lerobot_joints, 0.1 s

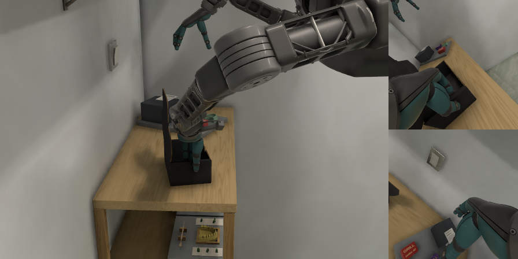R joints -33 57 52 123 69 -79 6, 397 -511 1178, 0 0 -100, 100 0 0, 96, tips 15 -12 123, 21 106 124, 4 106 125, -13 107 122. L joints 82 22 -120 94 105 -24 -38, 416 -37 921, -2 0 -100, 6 100 0, 3, tips 16 -36 124, 20 -55 125, 4 -53 125, -12 -52 121. Torso joints 495. Base. Camera 482 1137 1473, -5 -93 -35, -100 6 -1
{"right_j1.pos": -32.9, "right_j2.pos": 57.1, "right_j3.pos": 52.1, "right_j4.pos": 123.3, "right_j5.pos": 69.3, "right_j6.pos": -79.1, "right_j7.pos": 6.0, "right_grip.pos": 100, "right_thumb_x.pos": 14.9, "right_thumb_y.pos": -12.0, "right_thumb_z.pos": 123.1, "right_index_x.pos": 21.1, "right_index_y.pos": 105.6, "right_index_z.pos": 124.2, "right_middle_x.pos": 3.9, "right_middle_y.pos": 106.3, "right_middle_z.pos": 125.3, "right_ring_x.pos": -12.6, "right_ring_y.pos": 106.7, "right_ring_z.pos": 121.6, "left_j1.pos": 81.6, "left_j2.pos": 22.2, "left_j3.pos": -120.0, "left_j4.pos": 93.7, "left_j5.pos": 105.3, "left_j6.pos": -24.2, "left_j7.pos": -37.5, "left_grip.pos": 4, "left_thumb_x.pos": 15.9, "left_thumb_y.pos": -35.5, "left_thumb_z.pos": 124.2, "left_index_x.pos": 19.5, "left_index_y.pos": -55.0, "left_index_z.pos": 125.3, "left_middle_x.pos": 4.4, "left_middle_y.pos": -53.0, "left_middle_z.pos": 125.1, "left_ring_x.pos": -12.3, "left_ring_y.pos": -51.5, "left_ring_z.pos": 121.0, "t1.pos": 494.7, "forward.pos": 0.0, "left.pos": 0.0, "turn_left.pos": 0.0}

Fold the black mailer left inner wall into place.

{"right_j1.pos": -32.9, "right_j2.pos": 57.1, "right_j3.pos": 52.1, "right_j4.pos": 123.4, "right_j5.pos": 69.2, "right_j6.pos": -79.1, "right_j7.pos": 6.0, "right_grip.pos": 100, "right_thumb_x.pos": 14.9, "right_thumb_y.pos": -12.0, "right_thumb_z.pos": 123.1, "right_index_x.pos": 21.1, "right_index_y.pos": 105.6, "right_index_z.pos": 124.3, "right_middle_x.pos": 3.9, "right_middle_y.pos": 106.3, "right_middle_z.pos": 125.3, "right_ring_x.pos": -12.6, "right_ring_y.pos": 106.7, "right_ring_z.pos": 121.6, "left_j1.pos": 76.0, "left_j2.pos": 25.4, "left_j3.pos": -111.7, "left_j4.pos": 88.1, "left_j5.pos": 113.6, "left_j6.pos": -36.5, "left_j7.pos": -59.4, "left_grip.pos": 0, "left_thumb_x.pos": 17.1, "left_thumb_y.pos": -60.9, "left_thumb_z.pos": 113.4, "left_index_x.pos": 19.7, "left_index_y.pos": -40.9, "left_index_z.pos": 119.3, "left_middle_x.pos": 4.9, "left_middle_y.pos": -44.2, "left_middle_z.pos": 120.4, "left_ring_x.pos": -11.7, "left_ring_y.pos": -50.8, "left_ring_z.pos": 120.5, "t1.pos": 495.0, "forward.pos": 0.0, "left.pos": 0.1, "turn_left.pos": 0.0}
